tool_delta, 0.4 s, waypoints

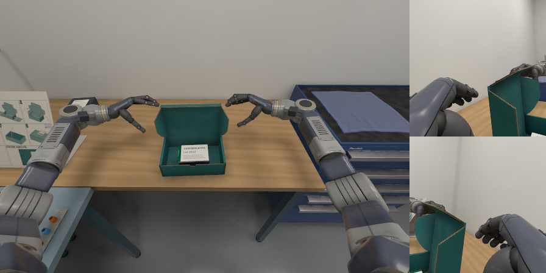R 116 400 528, -81 58 -8, -50 -62 61, 73, tips 15 3 125, 21 91 125, 4 91 126, -12 91 122, -27 89 109. L -211 401 511, 81 59 -1, -45 60 -67, 96, tips 15 8 124, 21 -102 126, 4 -103 126, -12 -103 122, -28 -102 104. Base. Camera 581, 0 70 71, 100 0 0

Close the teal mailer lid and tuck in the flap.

R501500500500500500501t501499500i500501500m500500500r500500500l499504498 L497497502501501501499t500499500i500499500m500500500r500500500l500500500 B500500500
